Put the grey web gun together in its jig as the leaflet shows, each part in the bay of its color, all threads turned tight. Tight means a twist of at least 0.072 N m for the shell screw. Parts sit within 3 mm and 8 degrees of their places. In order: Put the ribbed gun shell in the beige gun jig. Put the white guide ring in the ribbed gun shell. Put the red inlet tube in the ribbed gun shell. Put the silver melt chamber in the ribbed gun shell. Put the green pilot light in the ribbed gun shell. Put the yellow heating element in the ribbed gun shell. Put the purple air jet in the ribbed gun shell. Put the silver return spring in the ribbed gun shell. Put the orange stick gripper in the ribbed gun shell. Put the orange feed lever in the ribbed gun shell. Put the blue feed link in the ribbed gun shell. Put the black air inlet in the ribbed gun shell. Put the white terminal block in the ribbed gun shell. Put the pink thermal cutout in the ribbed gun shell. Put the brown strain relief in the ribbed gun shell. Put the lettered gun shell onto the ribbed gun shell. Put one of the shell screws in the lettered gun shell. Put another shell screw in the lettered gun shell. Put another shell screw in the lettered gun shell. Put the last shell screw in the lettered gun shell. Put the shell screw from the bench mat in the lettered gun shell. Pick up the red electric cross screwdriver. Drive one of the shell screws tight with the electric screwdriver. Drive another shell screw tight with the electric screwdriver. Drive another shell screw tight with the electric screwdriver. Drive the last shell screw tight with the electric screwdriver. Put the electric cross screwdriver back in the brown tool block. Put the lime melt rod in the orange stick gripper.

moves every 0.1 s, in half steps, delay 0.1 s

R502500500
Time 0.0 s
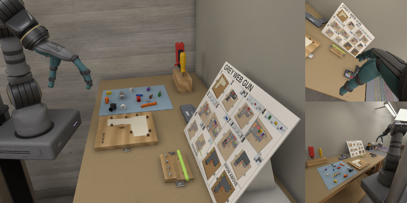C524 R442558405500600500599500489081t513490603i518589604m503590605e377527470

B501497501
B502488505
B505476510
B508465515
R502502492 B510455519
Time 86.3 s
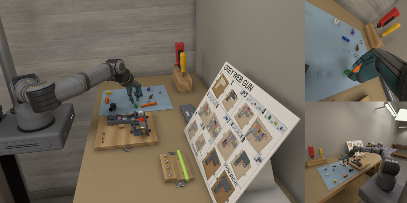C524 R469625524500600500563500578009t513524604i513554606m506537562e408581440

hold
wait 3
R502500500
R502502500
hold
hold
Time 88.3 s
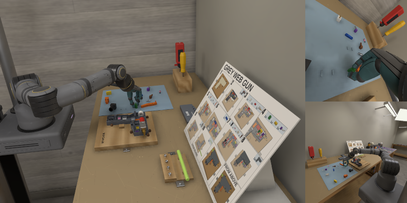C524 R470631524500600501561499579005t513526604i513551606m506537562e408585439

Rt500504500i501493499
Rt500501500i501496499
Rt500504499i501494498m500500499
Rm500500498
Rt501506498i501494498m500500497
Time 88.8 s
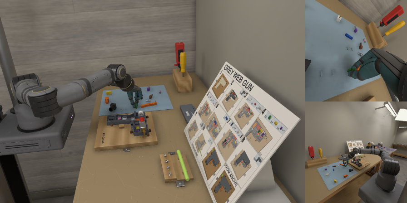C524 R470631524500600500561499579000t513529605i514546606m506537562e408585439

hold
hold
R500472500e506538502
R502444496m500500498e508536504
R504422484500504502500
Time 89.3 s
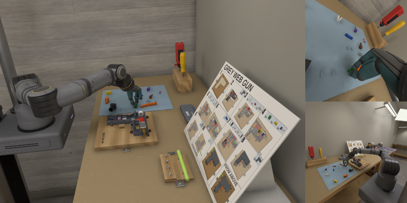C524 R470630524500600500561500579000t513529605i514546606m506537559e408586439

R505418464498514506500
R506428426496530514500
R511444386497548520500
R514464354497562526500e441472466
R516480340499568528500e441484468
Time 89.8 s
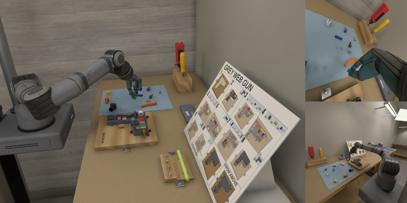C524 R470615514494600500572505569000t513529605i514546606m506537557e405584437

R515500334501570530500
R513514336505568528500
R512526350507562526500
R510532372507554522500
R508538414504536514500
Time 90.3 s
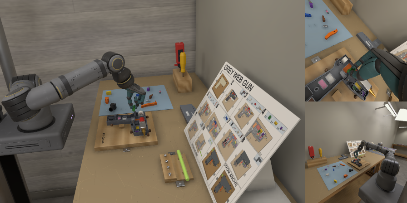C524 R472614483477597508593519532000t513529605i514546606m506537557e393582431

R505542452502520508500
R501532482
R502518494
hold
hold
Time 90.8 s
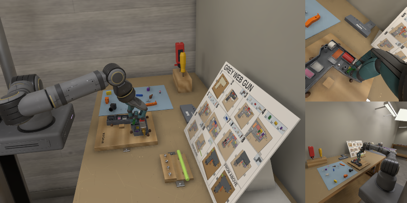C524 R473621469471594516595527513000t513529605i514546606m506537557e389584429

hold
R500504502
R500508502498500500500
R500510502
R500510502
hold
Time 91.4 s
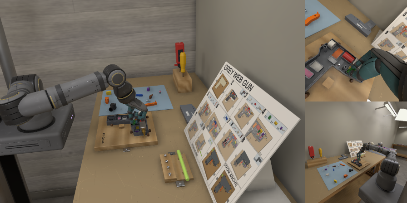C524 R473623469471595516595527513000t513529605i514546606m506537557e389585429

R502504500
R504502498
R506500496
R504500496498500496500
R500498500496500492500
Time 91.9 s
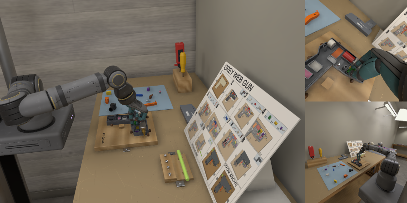C524 R474624469471595515595527513000t513529605i514546606m506537557e390585429

R496500502489500478500
R492500504483500468500e458504487
R488502506481500463500e448506485
R488502506481500463500e448504487
R490502506485498470500e458502491
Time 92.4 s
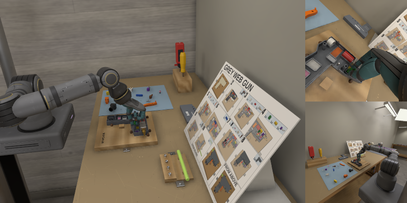C524 R473624469486599507598513511000t513529605i514546606m506537557e384585427

R492502506489498480500e474506495
Re486506496
R498502502498500496500
hold
hold
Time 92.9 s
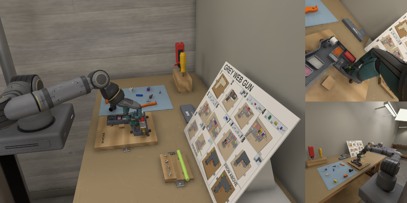C524 R472624470500600500599500512000t513529604i514546606m506537557e378586426

hold
Rt501503499i500497499
Rt500499500i500499500
Ri500501500
Rt500498500i500501500
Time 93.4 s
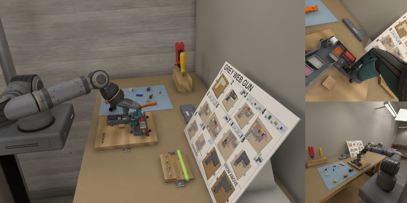C524 R472624470501600500599500512000t513529604i514547606m506537557e378586426

Rt500497500i500502499
Rt500496500i500503499
Rt500495500i500504500
hold
Rt500499500i499503500m500500502
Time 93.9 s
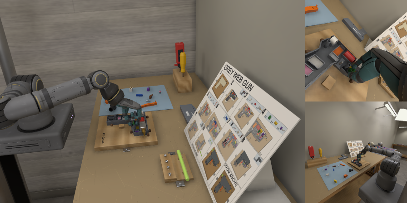C524 R472624470500600500599500512007t513524604i514551606m506537557e378586426

Rt500502500m500499503
R500488504m500499503
R496468512m500500503
R485456538500498500500
R468460579500494500500
R453470613500490500500t500494500i500506500m500500501e524472509
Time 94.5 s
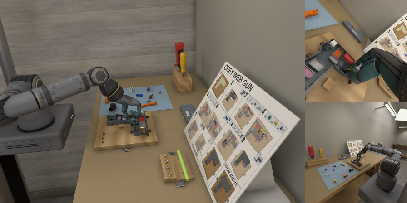C524 R471620472501600500599499512006t513526604i513553605m506536561e378584427

R444476636500488500500t500489500i500511500e538468515
R440478644500488500500e551468519
R440480646500488500500t500494500e565462526
R440486646500488500500e575458536
R440490646500488502500e585454548
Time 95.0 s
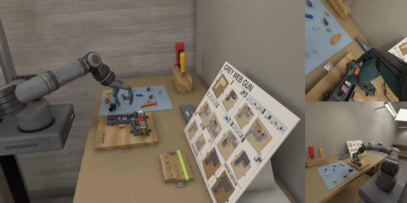C524 R461615496501600500598499518021t513516604i513563605m506536562e386577430

R438496646502488502500e590452562
R438500646502488502500e594452575
R438506646502488500500e593452591
R440512646500488500500e591452607
R440516646500488500500e585456622
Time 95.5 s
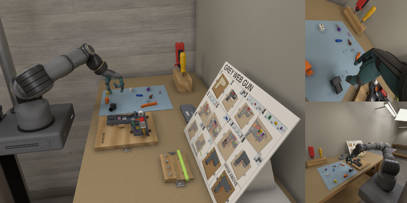C524 R449614526500600500596500527022t513515604i513564605m506536562e405566443

R440518646502488500500e576460634
R440522640502488500500e564470638
R444528630502488500500e550480637
R455536603502490500500
R470548567
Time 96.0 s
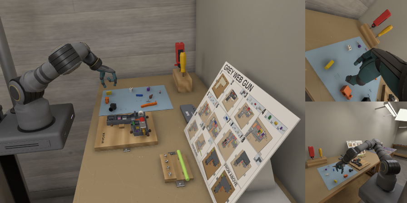C524 R436618557500600499594500534022t513515604i513564605m506536562e421559471

R485546532
R494530510500498500500
hold
hold
hold
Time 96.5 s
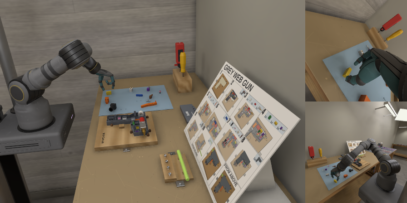C524 R431626568501600500593500538022t513515604i513564605m506536562e424559481

R502520498
R502536498502502502500
R500534498
hold
R500506500
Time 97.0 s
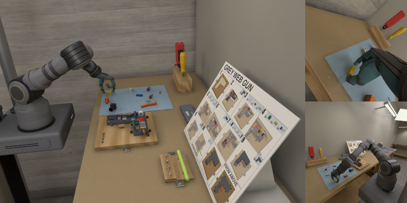C524 R431630568500600500593500537022t513515604i513564605m506536562e425560482

hold
hold
Rt500503500i500497500
Rt500506500i500495500
Ri500495500
Rt500505500i500495500
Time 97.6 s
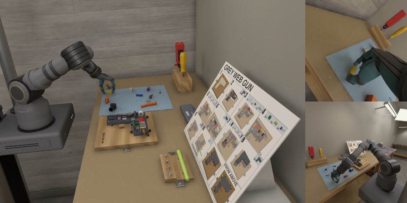C524 R431631568500600500593500537020t513516604i513562605m506536562e425560483

Rt500504500i500494500
Rt500504500i500494500
Rt500501499i500497499
Rt500506498i501494498m500500498
Ri501494498m500500497
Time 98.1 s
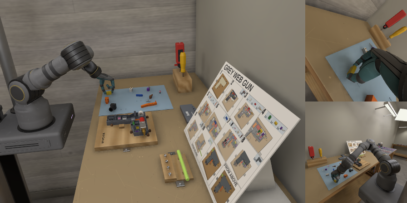C524 R431631568500600500593500537013t513521605i513557606m506536562e425560483

Rt501508499i501493499
Rm500500497
Rm500500497
Ri501493498
Rm500500497
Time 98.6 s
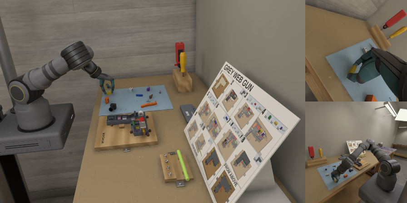C524 R431631568500600500593500537012t513522604i513556606m506536558e425560483

hold
R500484498
R500458498e494492490
R504434492500504500500m500501499e487486480
R509420480498510500500e483482474
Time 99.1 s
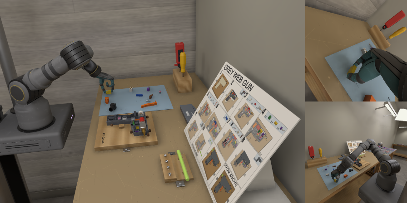C524 R431629568500600500593500537012t513522605i513556605m506536555e425559482

R523428449496526500500
R540446413494546502500
R557464378492564502500
R564474360490574504500e464486433
R568478352490578504500e462490433
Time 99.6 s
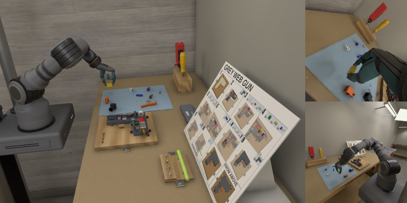C524 R436616559499600498598501521012t513522605i513556605m506537554e420555473

R568482350490580506500e464494439
R570486350492580506500e464496445
R570490350492580506500e467498451
R570496348492580508500e469500459
R570502346492580508500
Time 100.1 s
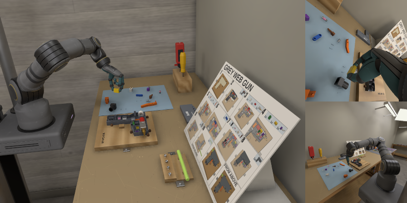C524 R451612525492600495592505460012t513522605i513556605m506537554e412554460

R570508348494580510500e472486483
R570514348494580508500e480488491
R570518348496580508500
R570520346498580510500e506508498
R566522354500576508500e516512506
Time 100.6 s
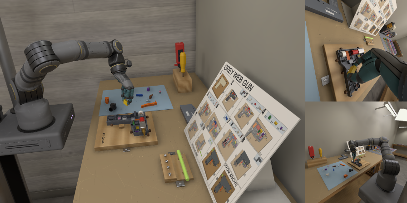C524 R463613497483599498559508420012t513522605i513556605m506537554e407553455

R558522368500568508500
R545528399498552504500
R528536437498532502500
R515536470
hold
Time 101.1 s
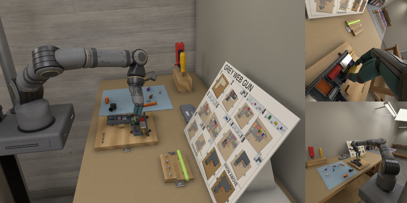C524 R475619470479597508512511401012t513522605i513556605m506537554e411557455

R502510498
R500502500500500500500
hold
R500500500
hold
R500506500
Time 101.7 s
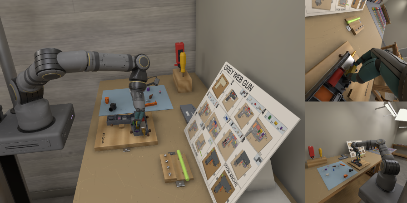C524 R476622468479597508510510401012t513522605i513556605m506537554e412559455

R498510500
R498512500
R498510500
hold
R502502500
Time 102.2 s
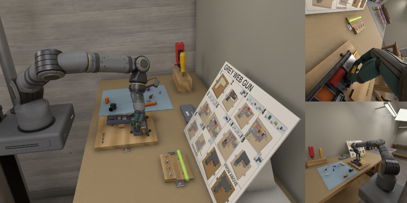C524 R476624468479597508510510401012t513522605i513556605m506537554e412559455

R504500498
R506500496
R504500496500500498500
R502500498498500494500
R498500500494500484500
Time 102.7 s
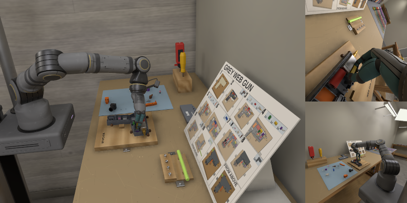C524 R476624468479598508511510401012t513522605i513556605m506537554e412559455

R494502500491500476500
R492502502491500472500
R490504502491500472500
R492504502493500478500
R494504502496500486500
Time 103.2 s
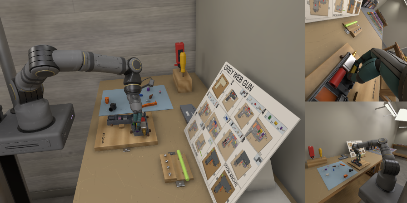C524 R476625468496600502512502401012t513522605i513556605m506537554e408556453

R496504502498500494500
hold
hold
hold
hold
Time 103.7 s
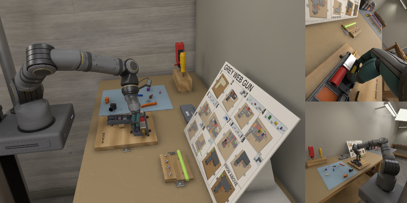C524 R475625468500600500512500401012t513522605i513556605m506537554e407554453

Rt500505499i501495499
Rt500502500i500498500
Rt500499500i500501500
Rt500499500i500501500
Rt500498500i500502500
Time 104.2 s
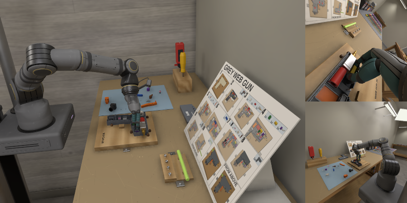C524 R475625469500600501512500401013t513521605i513557606m506537554e407554453

Rt500497500i500503500
Rt500496500i500505500
Ri500506500
Ri500506500
hold
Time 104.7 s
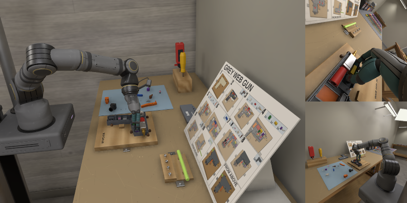C524 R475625469500600501512500401018t513517605i513558605m506537554e407554453

R502496498i499506501
R502474504500498500500i499502501m500500502
R503452518500494500500t500501500i500499500m500499505e492486506
R504448560500482500500i500497500m500499506e503484518
R507460604500470500500t500504500i500496500m499500506e519488531
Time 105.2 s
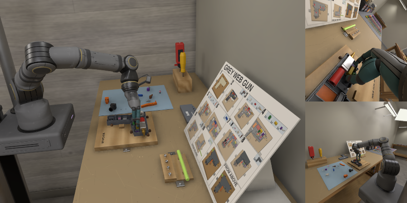C524 R475621470500600500514500401021t513516605i513563606m506537557e406553454

R510472640500458500500t500504499i500497499e531492545
R510476656500452500500t500508499i501493499m500501500e540498555
R510478660500450500500t500501500i500498500m500500501e544502561
R511482662500450500500t500504499i500495499m500500499e546506567
R511486664500450500500t499498500i499501500m500500501e546512573
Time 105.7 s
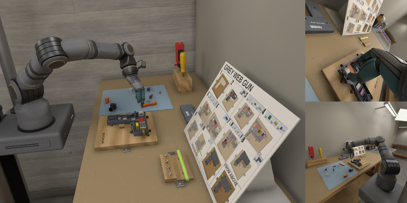C524 R477615499500600500543500410012t513522604i513558605m505537561e412552463

R511492664500450500500m500500501
R511498664502450500500
R511504664502450500500
R511510664502450500500
R511514662500450498500e533538597
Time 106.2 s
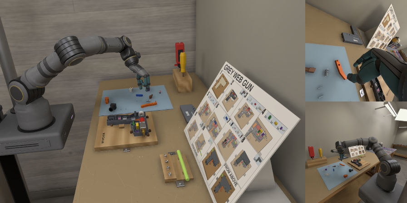C524 R480614534499600500572500431014t513521604i513558605m505537562e421555480

R513520662500450498500
R510522658502452500500
R510528642502458500500
R507534618502464500500
R506544578502476498500
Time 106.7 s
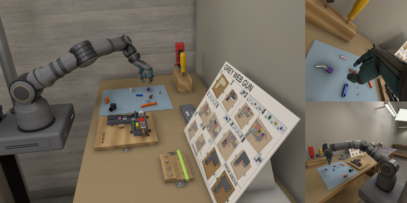C524 R482618564499600499590501457014t512521604i513558605m505537562e427564501

R505550542502486498500
R502538514
hold
hold
hold
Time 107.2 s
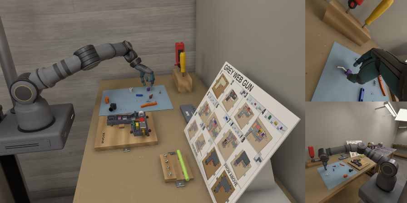C524 R483626574500600500594500467014t512521604i513558605m505537562e427569508

R502500498500500500500
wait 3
R500510498500502500500
R498524496
R498532496
R498532498500502500500
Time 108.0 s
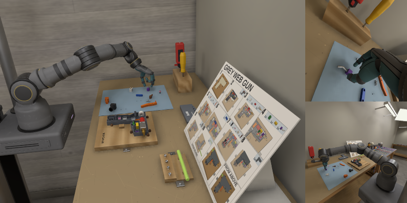C524 R483628574500600500594500466014t512521604i513558605m505537562e428570509

R500522498
hold
hold
R500500498
Rt500504500i500496500
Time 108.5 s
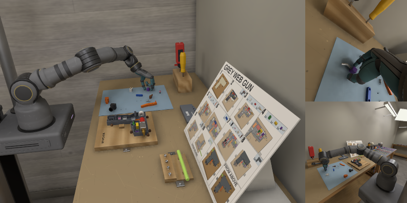C524 R483632574500600500594500465014t512521604i513558605m505537562e428572509

hold
Rt500504500i500496500
Rt500503500i500496500
Rt500503500i500496500
Rt500503500i500495500
Rt500503500i501495500
